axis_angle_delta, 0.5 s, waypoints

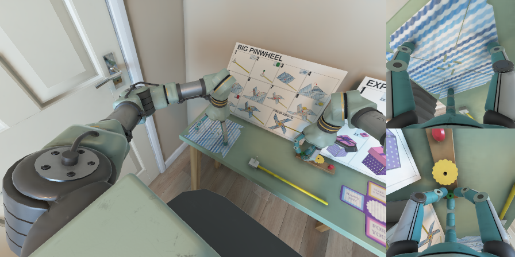R 635 -37 26, 0 0 -100, -83 56 0, 16, tips 0 -16 146, 14 8 146, -13 8 147. L 527 296 13, 0 0 -100, 100 8 0, 142, tips 0 82 147, 71 -40 146, -71 -41 146. Base. Camera 87 52 578, 50 43 -75, 64 -77 0

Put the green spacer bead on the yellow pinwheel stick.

right position: 0.0 0.0 0.1; gripper: 0.0; thumb: 0.0 0.9 -0.3; index: -1.0 -0.6 -0.4; middle: 1.1 -0.6 -0.5
left position: -5.4 -0.4 -0.3; rotation: -0.24 0.93 0.28 0.3; thumb: 0.0 -0.1 0.1; index: -0.2 0.0 0.0; middle: 0.1 0.0 0.1
base: 0.0 0.0 0.0
